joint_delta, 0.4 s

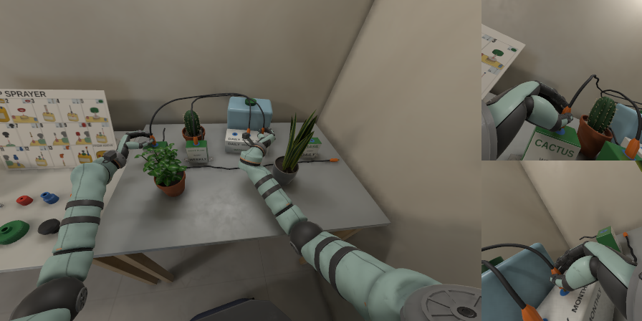R joints 46 12 -8 74 -43 -73 173, 719 -301 104, 98 -11 -16, -9 -99 14, 8, tips 15 30 104, 21 51 106, 6 51 106. L joints 48 16 6 68 90 -40 18, 726 144 124, 34 -92 -21, -93 -28 -24, 8, tips 15 -31 103, 19 -53 105, 4 -52 105. Torso joints 163. Base. Head -16 34. Camera 198 -24 517, 65 -23 -72, -27 -96 7

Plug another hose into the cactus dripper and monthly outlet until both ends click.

R499477527487462527493492t500522491i497487495m498488495 L499495503489509500481492t501484494i499510497m500510496 T499 B500500500
